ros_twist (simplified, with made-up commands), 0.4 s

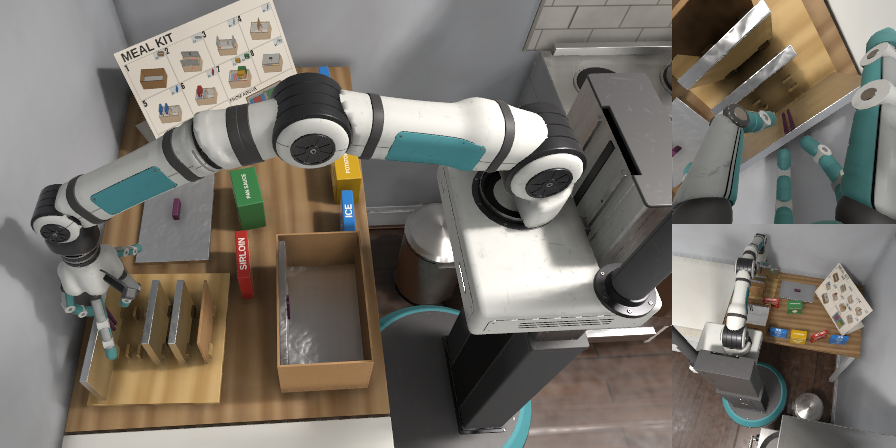R 781 60 161, 2 8 -100, 100 -4 2, 42, tips 0 -29 146, 113 -36 130, 17 24 146, -17 24 146, -111 -36 131. Base. Camera 421 544 1112, -6 -56 -83, -100 6 3

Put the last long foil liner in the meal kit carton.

twist: {linear: {x: 0.056, y: 0.000, z: -0.004}, angular: {x: 0.04, y: 0.05, z: 0.01}}
gripper: {position: 0.043}
thumb: {thumb_x: 0.000, thumb_y: 0.000, thumb_z: 0.000}
index: {index_x: 0.000, index_y: 0.000, index_z: 0.000}
middle: {middle_x: 0.000, middle_y: 0.000, middle_z: 0.000}
ring: {ring_x: 0.000, ring_y: 0.000, ring_z: 0.000}
little: {little_x: 0.000, little_y: 0.000, little_z: 0.000}
cmd_vel: {linear: {x: 0.000, y: 0.000}, angular: {z: 0.000}}
